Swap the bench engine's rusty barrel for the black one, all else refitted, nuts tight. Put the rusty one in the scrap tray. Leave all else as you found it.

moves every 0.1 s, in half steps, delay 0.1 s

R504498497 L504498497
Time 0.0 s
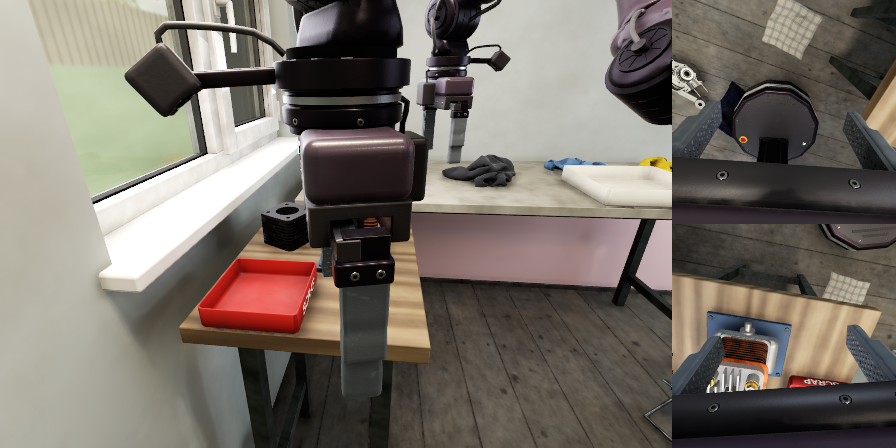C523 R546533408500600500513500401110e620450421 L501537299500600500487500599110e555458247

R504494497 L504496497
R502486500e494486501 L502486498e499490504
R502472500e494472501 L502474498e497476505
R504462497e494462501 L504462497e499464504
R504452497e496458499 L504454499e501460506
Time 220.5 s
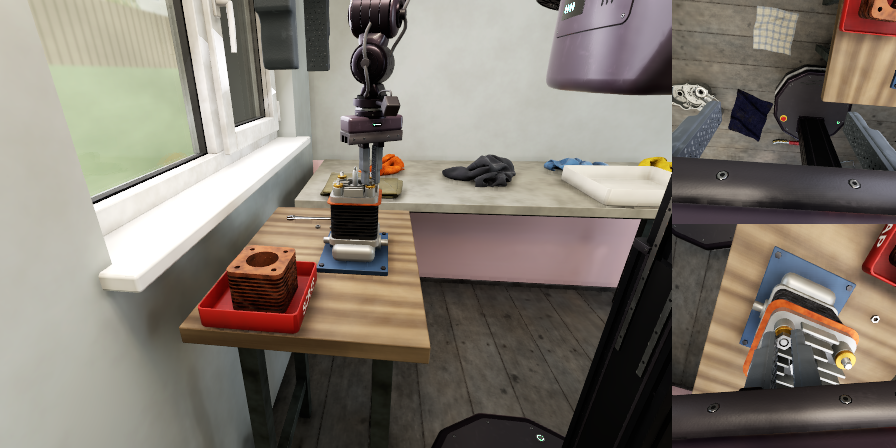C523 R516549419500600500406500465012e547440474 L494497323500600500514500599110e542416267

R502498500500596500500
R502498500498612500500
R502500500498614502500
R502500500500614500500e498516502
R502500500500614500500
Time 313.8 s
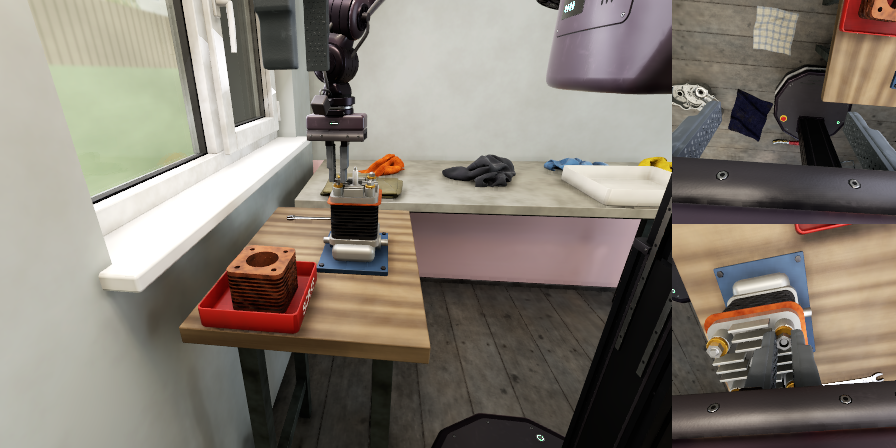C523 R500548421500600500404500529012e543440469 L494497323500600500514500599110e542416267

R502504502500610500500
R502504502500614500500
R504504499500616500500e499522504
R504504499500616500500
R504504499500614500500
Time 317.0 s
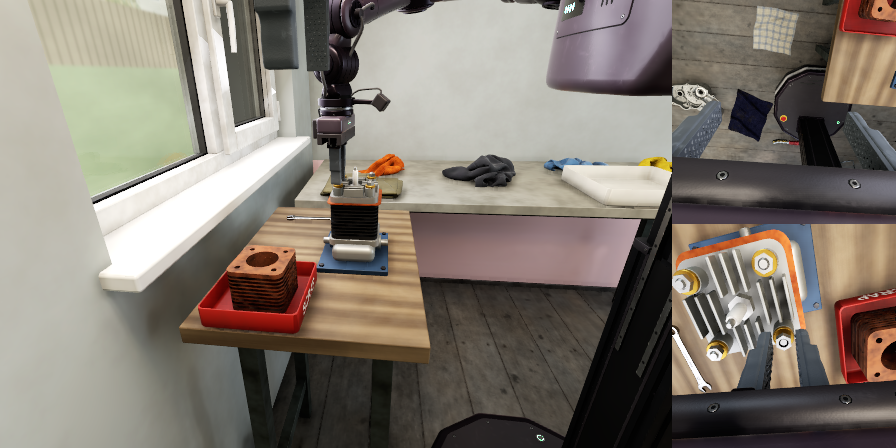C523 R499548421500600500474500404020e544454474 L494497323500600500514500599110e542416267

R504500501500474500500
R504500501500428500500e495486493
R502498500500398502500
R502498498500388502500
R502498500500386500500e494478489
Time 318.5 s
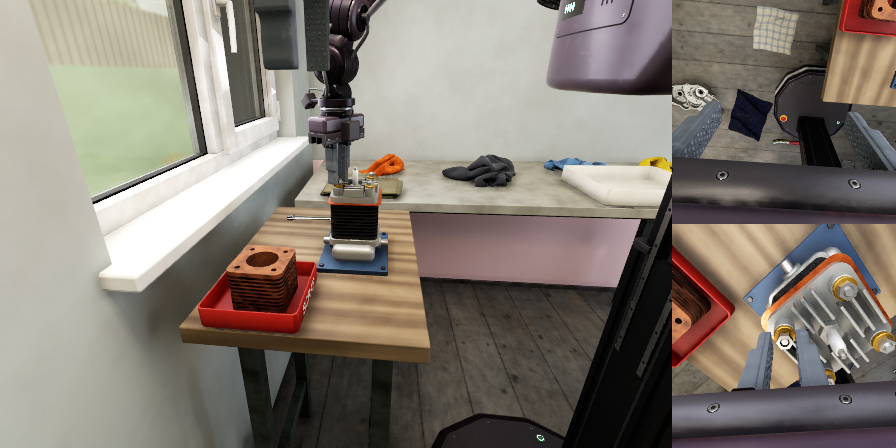C523 R500549421500600500552500586020e543441469 L494497323500600500514500599110e542416267

R502498500500386502500
R502498500500386500500e498502498
R502498500500386500500
R504500501500386500500e498506500
R502498502500384500500
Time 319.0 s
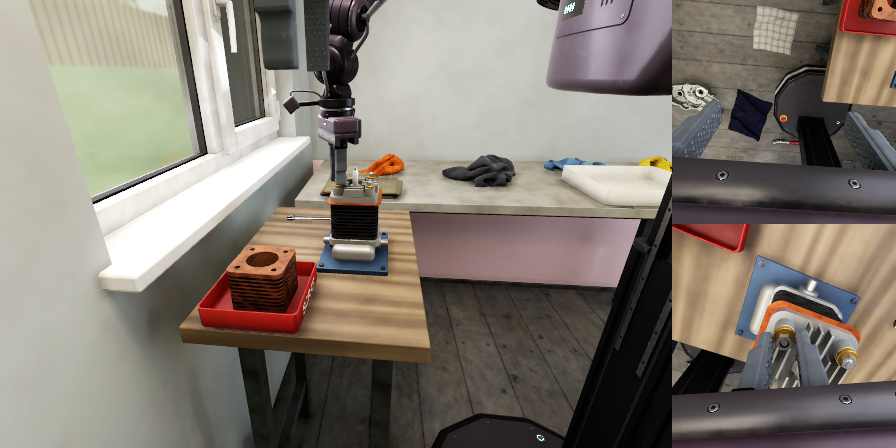C523 R500549421500600500439500579020e543440469 L494497323500600500514500599110e542416267

R502500502500384500500e498502498
R502498500500386502500
R504500499500386500500e498506500
R502498500500386500500
R502500502500412500480
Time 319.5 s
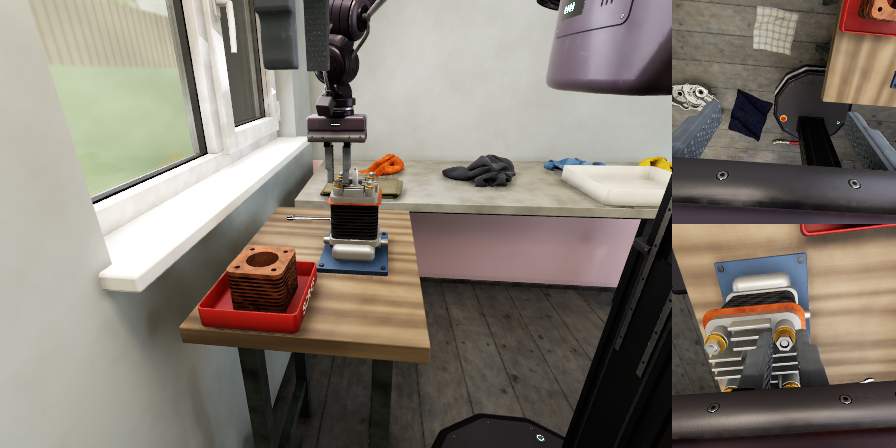C523 R500549421500600500400500493020e543440469 L494497323500600500514500599110e542416267

R502498500500458500500
R502498500
hold
hold
hold
R502498502500526500500
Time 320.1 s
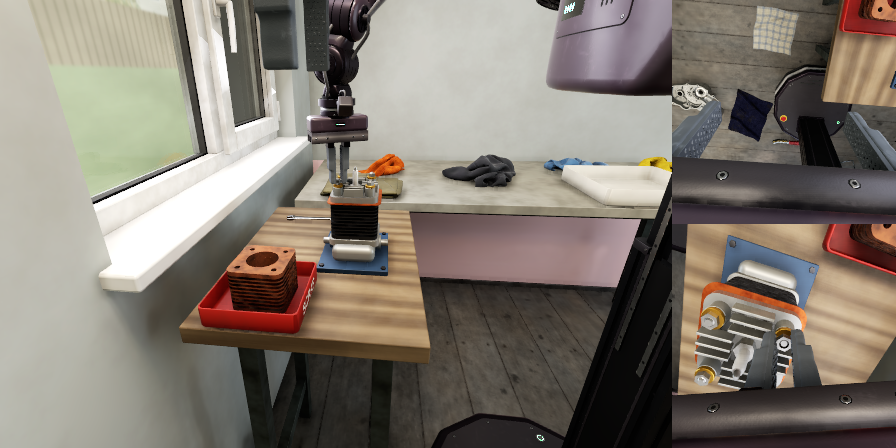C523 R500549421500600500403500475012e542439468 L494497323500600500514500599110e542416267

R502498502500572500500
R502498502500604500500
R502498502500612500500
R502498502500614500500
R504498501500616500500e499520504
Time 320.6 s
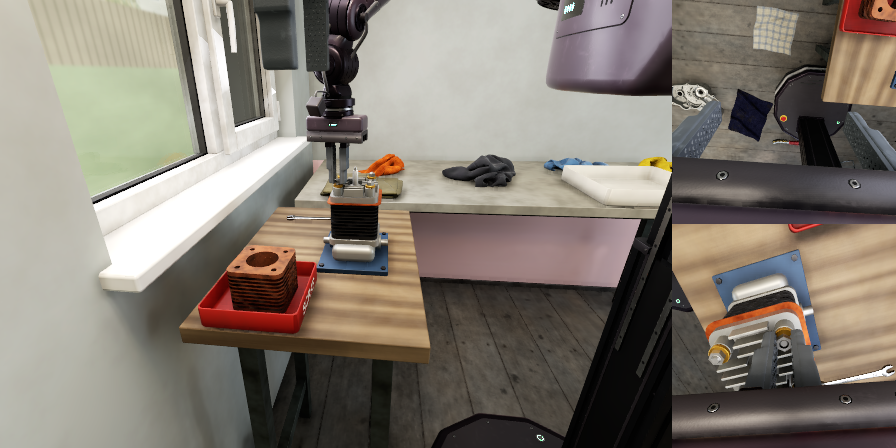C523 R499549421500600500414500551012e543445471 L494497323500600500514500599110e542416267

R504498501500614500500
R504498501500614500500
R504498501500616500500
R504498499500614500500e498520502
R504498499500614500500
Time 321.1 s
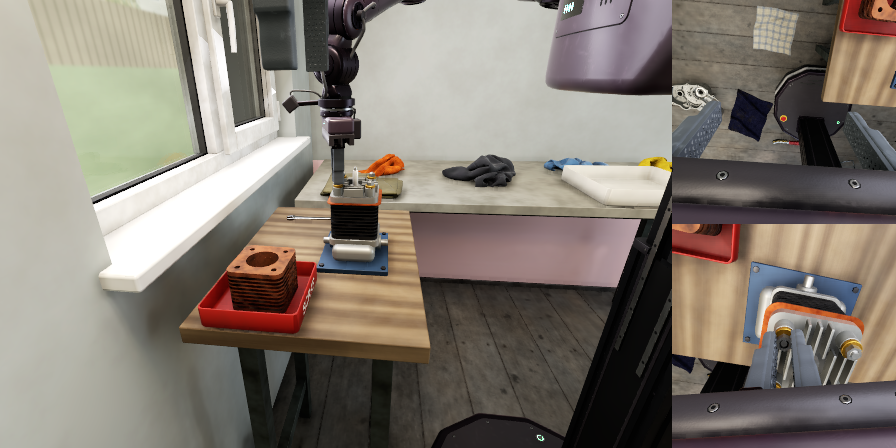C523 R499549421500600500517500599012e544451473 L494497323500600500514500599110e542416266

R504498499500614500500e498508498
R504498499500614500500e498500498
R504498499500614500500e498504498
R504498499500614500500e498496498
R504498499500614500500e498498498
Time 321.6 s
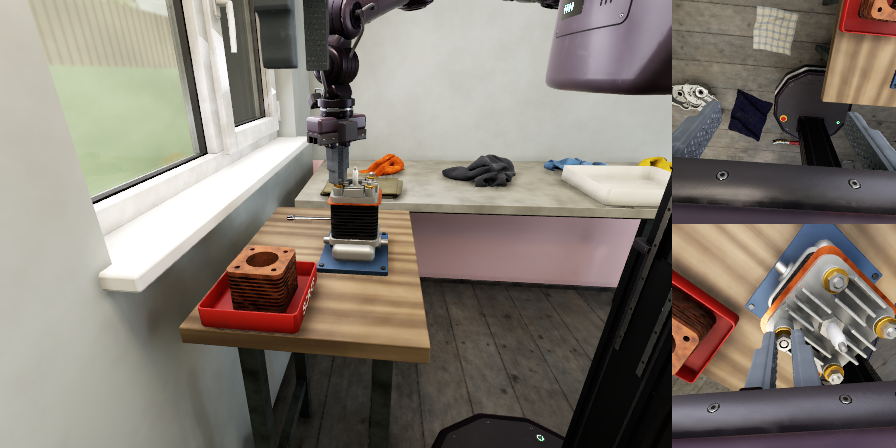C523 R500549421500600500595500530012e544452474 L494497323500600500514500599110e542416267

R504498499500614500500e498504498
R504498499500614500500e498500498
R502498500500614500500e495502495
R502498500500614500500e495500495
R502498500500614500500e498500498
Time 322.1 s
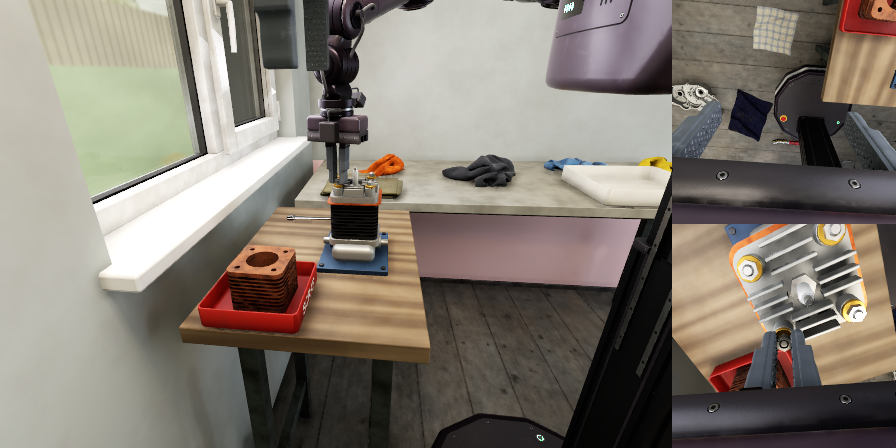C523 R500549421500600500571500430012e544452474 L494497323500600500514500599110e542416267

R502498500500614500500
R502498500500614500500e500512502
R502498500500614500500
R502498500500590500510
R502498500500544500508
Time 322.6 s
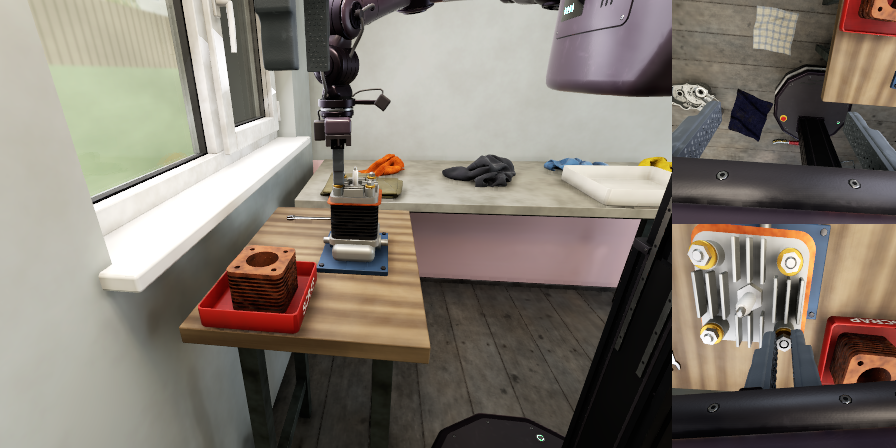C523 R500549421500600500484500401012e545456474 L494497323500600500514500599110e542416267

hold
hold
hold
hold
R502500502500474500500
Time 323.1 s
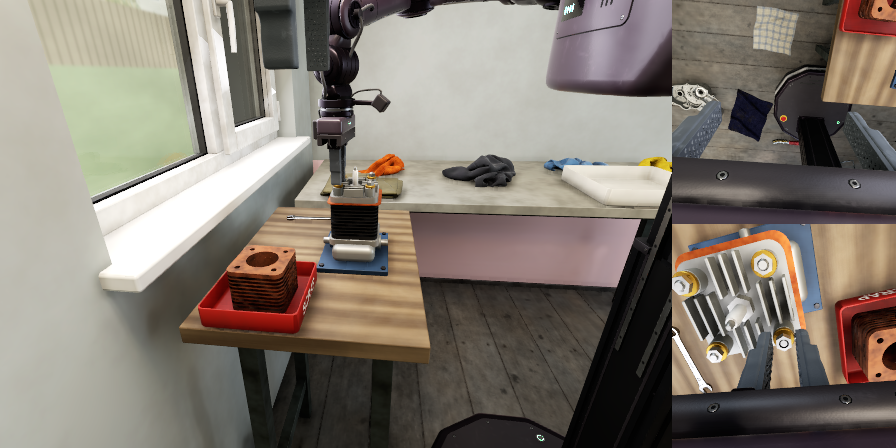C523 R500549421500600500473500404020e544456474 L494497323500600500514500599110e542416267

R502500502500428502500e497486496
R502498500500396502500
R504498497500386500500
R504500499500384500500e494478491
R502500500500386500500
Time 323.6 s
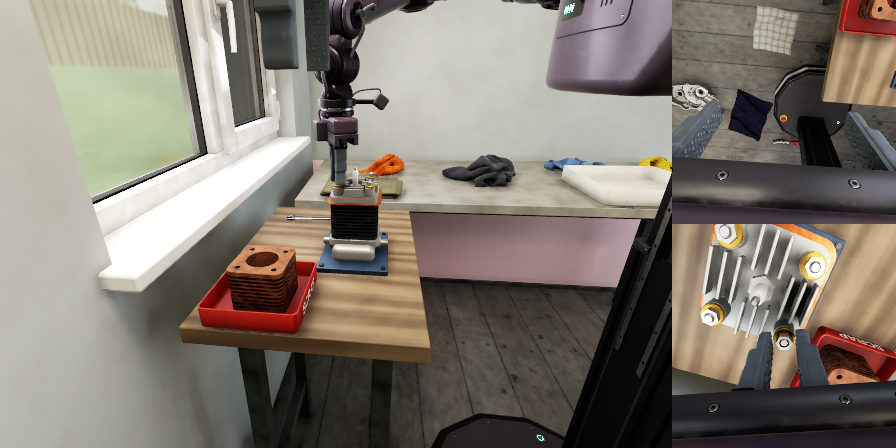C523 R500549421500600500550500413020e544451473 L494497323500600500514500599110e542416267

R500498500500386500500
R502498502500386500500
R502498502500386500500e494476489
R504498499500386500500
R502498500500386502500
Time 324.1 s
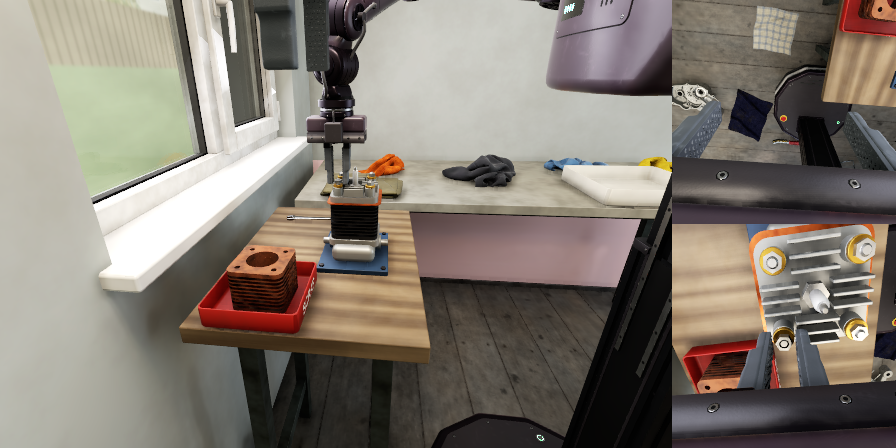C523 R500549421500600500600500504020e543445471 L494497323500600500514500599110e542416267

R502500500500386502500e494478485
R502498500500386500500
R504498499500384500500e496488490
R502498500500386500500
R502498502500386500500e497498496
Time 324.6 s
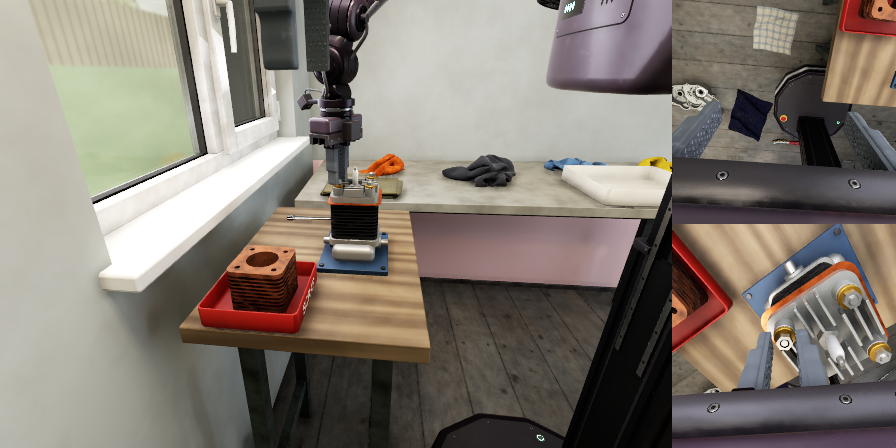C523 R500549421500600500542500591020e542440469 L494497323500600500514500599110e542416267

R502498502500386502500e498504500
R504500501500386500500e498504498
R502500500500386500500e498502498
R502498500500386500500e498502498
R502498500500386500500e498502498
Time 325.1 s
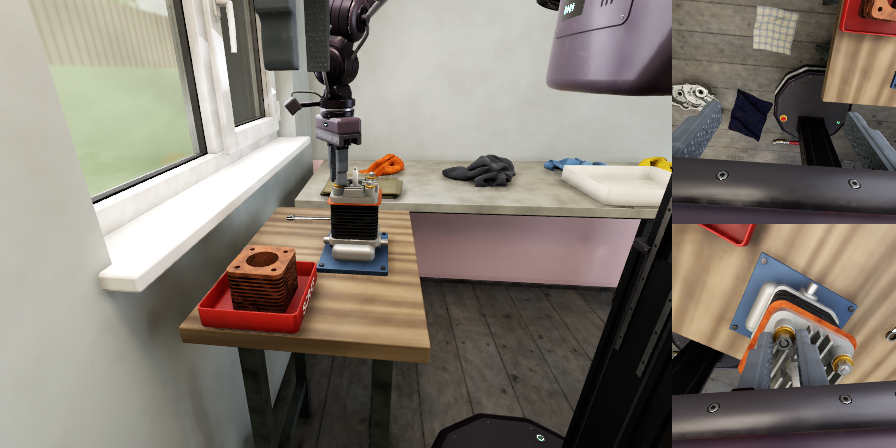C523 R500549421500600500439500579020e543441469 L494497323500600500514500599110e542416267

R502498500500386500500e498502498
R502498500500386500500e498502498
R502500502500386500500e498500498
R502500502500412500480e498508500
R502498500500458500500
